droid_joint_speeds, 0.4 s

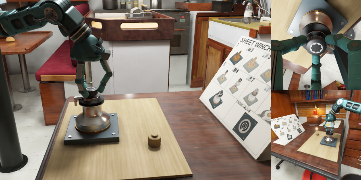R joints 16 3 101 21 -69 148, 455 -71 152, 0 -1 -100, -97 -26 0, 42, tips 0 -29 153, 26 15 153, -25 14 153. Torso joints 837. Base. Camera 630 -761 417, -5 93 -36, 100 6 -1

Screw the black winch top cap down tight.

[0.00, 0.00, 0.00, 0.00, 0.00, 0.00, 0.61, 0.000, -0.019, 0.000, 0.014, 0.009, -0.001, -0.018, 0.012, -0.002, 0.000, 0.000, 0.000, 0.000]
